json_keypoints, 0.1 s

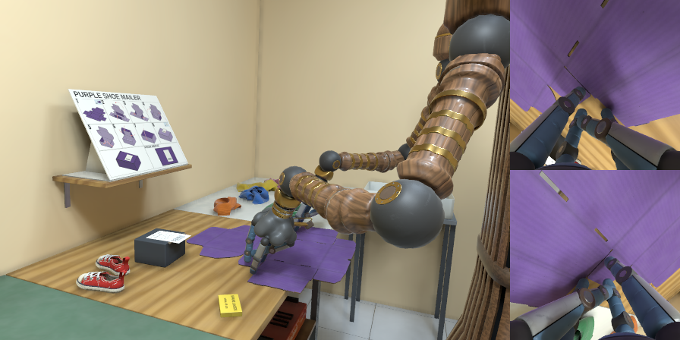R 584 -182 33, 38 17 -91, 93 -3 38, 0, tips 0 27 161, 32 5 190, -1 36 190, -32 3 189. L 582 195 33, 38 -17 -91, -93 -3 -38, 0, tips 0 -28 160, 32 -5 190, -1 -36 190, -32 -2 189. Base. Camera 206 1184 471, 37 -91 -16, -92 -38 3
{"right": {"points": [539.0, -202.5, 142.2, 575.0, -181.9, 29.2, 593.5, -182.4, 36.7], "thumb": [0.0, 27.1, 161.0], "index": [32.1, 5.0, 189.9], "middle": [-0.9, 35.5, 190.3], "ring": [-32.4, 2.5, 189.4]}, "left": {"points": [536.8, 215.4, 142.2, 572.6, 194.8, 29.1, 591.2, 195.4, 36.6], "thumb": [0.0, -27.8, 160.4], "index": [31.7, -5.1, 189.8], "middle": [-0.7, -36.0, 190.4], "ring": [-31.9, -2.1, 189.1]}, "base": [0.0, 0.0, 0.000]}

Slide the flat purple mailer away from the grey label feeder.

{"right": {"points": [539.2, -202.2, 140.8, 574.2, -181.3, 27.5, 592.8, -181.8, 34.9], "thumb": [0.0, 28.5, 159.7], "index": [32.1, 5.4, 189.9], "middle": [-0.9, 32.8, 189.4], "ring": [-33.4, -1.4, 189.6]}, "left": {"points": [537.6, 215.9, 140.8, 572.4, 195.3, 27.4, 591.0, 196.0, 34.7], "thumb": [0.0, -28.8, 159.4], "index": [31.7, -5.1, 189.9], "middle": [-0.7, -32.2, 189.5], "ring": [-31.9, -0.1, 189.2]}}
